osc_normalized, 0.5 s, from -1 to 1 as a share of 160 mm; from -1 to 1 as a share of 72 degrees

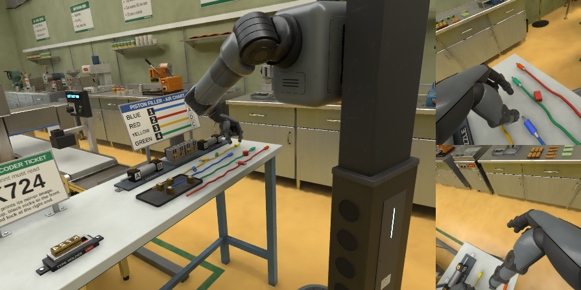R 502 -294 347, 43 60 -68, 49 -78 -38, 96, tips 17 -13 122, 29 106 123, 6 107 125, -18 107 121. L 549 -16 61, -36 6 -93, -8 99 10, 19, tips 17 -22 124, 26 -70 125, 6 -44 75, -13 -40 67. Base. Camera -502 706 445, 82 -49 -30, -53 -84 -8

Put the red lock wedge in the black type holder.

[0.000, 0.000, 0.000, 0.000, 0.000, 0.000, -1.00, 0.000, 0.000, 0.000, 0.000, 0.000, 0.000, 0.000, 0.000, 0.000, 0.000, 0.000, 0.000, -0.287, -0.003, 0.028, 0.003, 0.004, 0.000, 0.61, 0.000, 0.000, 0.000, 0.000, 0.000, 0.000, 0.000, 0.000, 0.000, 0.000, 0.000, 0.000, 0.000, 0.000, 0.000]
